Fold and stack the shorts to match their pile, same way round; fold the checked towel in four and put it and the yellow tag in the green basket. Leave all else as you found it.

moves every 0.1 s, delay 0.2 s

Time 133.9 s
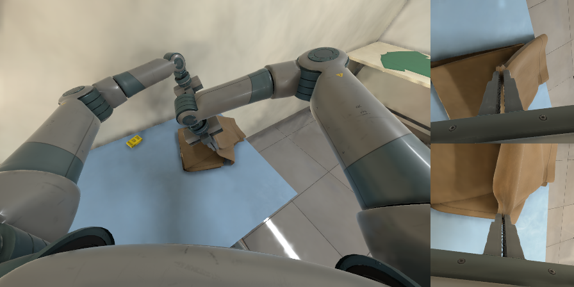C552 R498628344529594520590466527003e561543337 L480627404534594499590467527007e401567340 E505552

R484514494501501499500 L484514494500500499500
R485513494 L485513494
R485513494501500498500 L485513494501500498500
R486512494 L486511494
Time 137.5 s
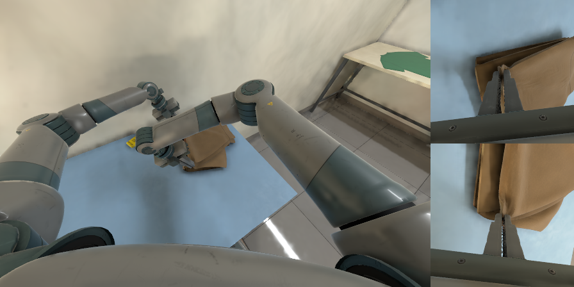C552 R471647334538591518587458526004e526559332 L454647394541591505587459526007e376578323 E505552

R492503496500500499500 L493503497
L496501498
hold
hold
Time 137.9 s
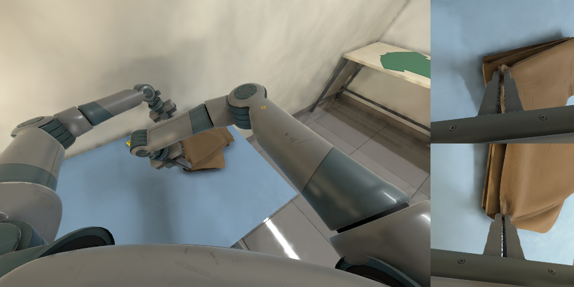C552 R468649333539590519587457526004e522560330 L451649394542590505587458526007e374579321 E505552

hold
L500500499
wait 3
R500501499 L499501499
R499502499 L498502499
R498503499 L497503499
R498503499500500501510 L496504499500500500505
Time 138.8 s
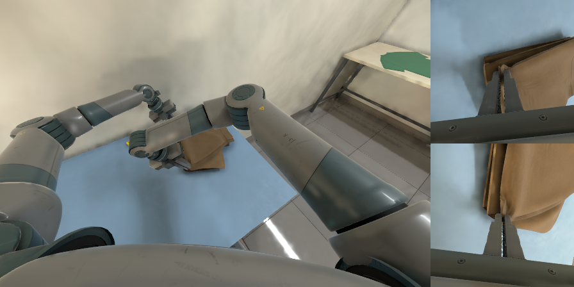C552 R467649333539590519586457526004e521561330 L451649393542590505587458526007e373579320 E505552

R498502499500500501508
R498501499500500501518 L498501499500500500511
R500498499 L499498498
R500497498500500501517 L500497498501500501512
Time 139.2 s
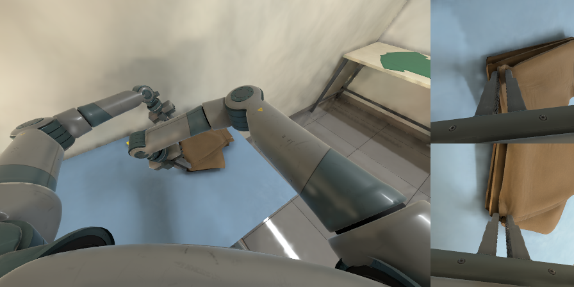C552 R466650333539590519587457526012e520562329 L450650394543590505587457526013e373580320 E505552

L500497498
R499497499 L500497498
R496496498 L496495497500500501500
R492494497500500501503 L492493496499500502504
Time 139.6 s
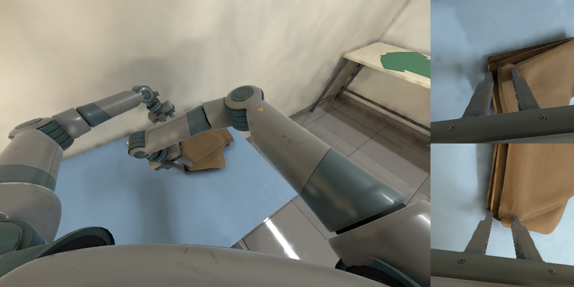C552 R466650333538591519587458526036e521561329 L449650393542590506587458526036e373579320 E505552

R488491495499500503500 L488490495499500503500
R487488494499500504500 L487488494499500504500
R489485495498500507500 L488485495498500506500
R492483496498500508505 L490482496497500508505e503484508
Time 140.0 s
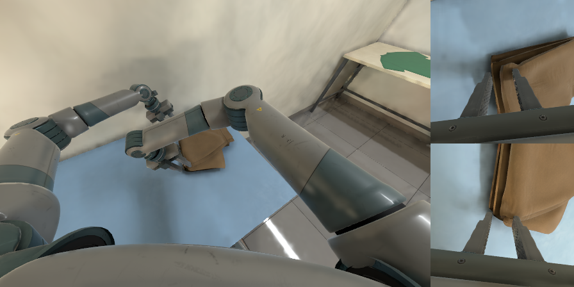C552 R464648332537591518587459526039e519561329 L447648392541591505588460526040e371578319 E505552

R495480497497500510500 L492479497497500510500
R496478498496500512500 L494477497497500512500
R496476497496500512500 L494476496496500512500
R497475498496500512504 L495475497496500512504
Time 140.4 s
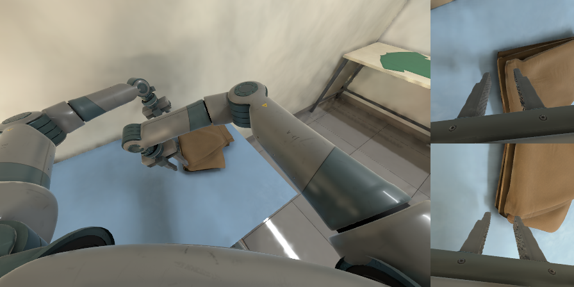C552 R460643331529594516591467527044e523558330 L443643391533594503591468527045e371573320 E505552

R497475497497500511500 L496475497496500511500
R498476498497500510500 L496476497497500510500
R498479498498500508500e518491505 L498478498497500509500
R499483499498501506500 L498482498498500507500
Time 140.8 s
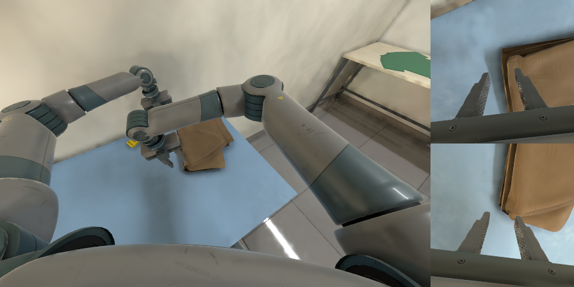C552 R459636331517598512594480528048e532556333 L440636391521598499594480528049e374567325 E505552

R499489499499500504500 L499488499
R500494498
hold
hold
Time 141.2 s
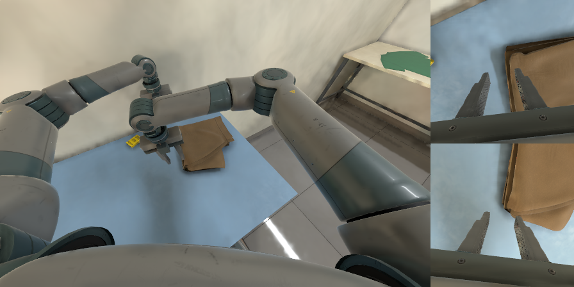C552 R458629330508599510595490528048e537552335 L439629390511599496595490529049e377563328 E505552

R501499499
hold
hold
L502499498
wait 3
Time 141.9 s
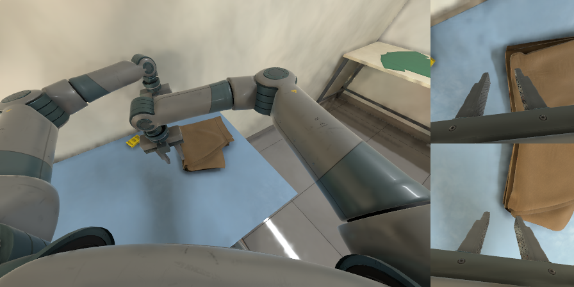C552 R458628330506599510595491529048e537552335 L439628390511599496595491529049e377563328 E505552

hold
B498502501
B495507504
B491512507
L499498498 B487516509
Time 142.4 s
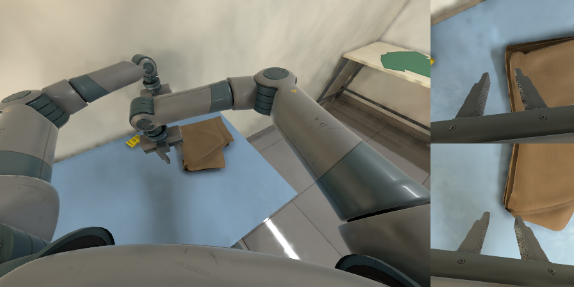C552 R458628330506599510595491529048e537552335 L439628390511599496595491529049e377563327 E505552

B483521512
B480525515
B477529517
B474533519
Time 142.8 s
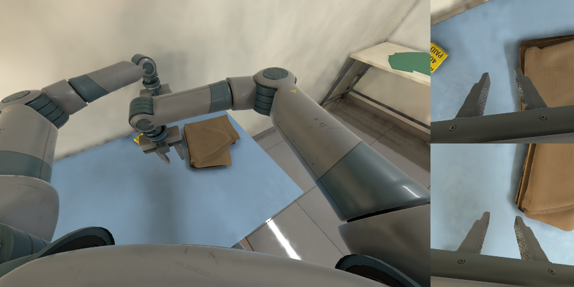C552 R457628330506599509595491529048e536552334 L439628390510599496595491529049e377563327 E505552

B471537522
B467541524
B464544526
B462547528
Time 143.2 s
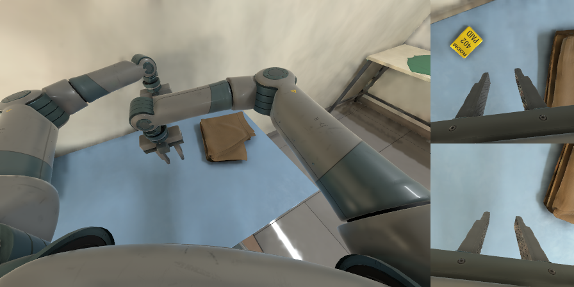C552 R457628330506599509595491529048e536552334 L439628390510599496595491529049e377563327 E505552

B460549530
B458552531
B456554532
B454556534
